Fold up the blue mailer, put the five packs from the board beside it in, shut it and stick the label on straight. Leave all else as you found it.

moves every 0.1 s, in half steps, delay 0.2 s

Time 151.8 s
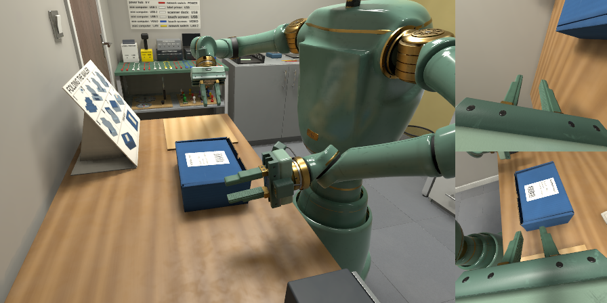C528 R484574467516571431403500478033e503544572 L496584362403514478513599503033e599539337

hold
hold
hold
hold
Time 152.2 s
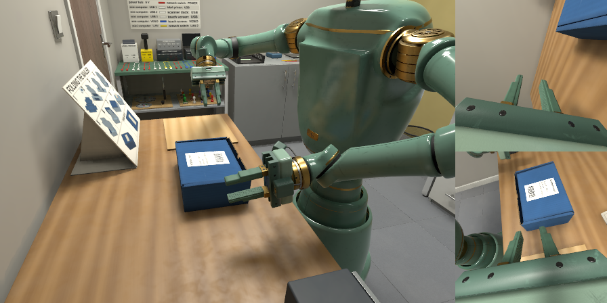C528 R484574468516571431403500478033e503543572 L496584362403514478513599503033e599539337

hold
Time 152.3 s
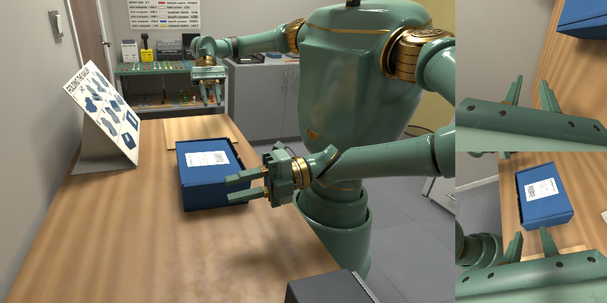C528 R484574468516571431403500478033e503543572 L496584362403514478513599503033e599539337

L501500502
done
